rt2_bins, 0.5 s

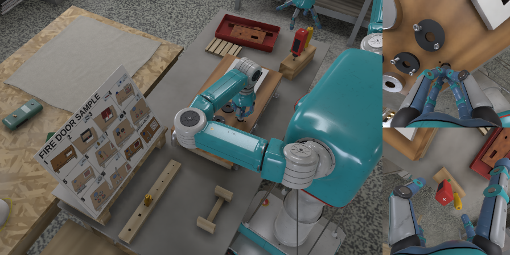R 372 -396 281, -1 1 -100, 0 -100 -1, 100, tips 0 -57 123, 96 0 109, 0 57 123, -90 0 114. L 339 48 149, -2 2 -100, 14 -99 -2, 2, tips 0 6 123, 8 0 123, 0 -10 123, -8 0 123. Base. Camera -47 843 1229, 37 -47 -80, -79 -61 -1

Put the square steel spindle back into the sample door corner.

0 128 128 128 128 128 128 52 128 128 128 128 128 128 128 128 128 128 128 128 128 128 120 128 128 128 255 128 128 128 128 128 128 128 128 127 128 128 128 128 128 128
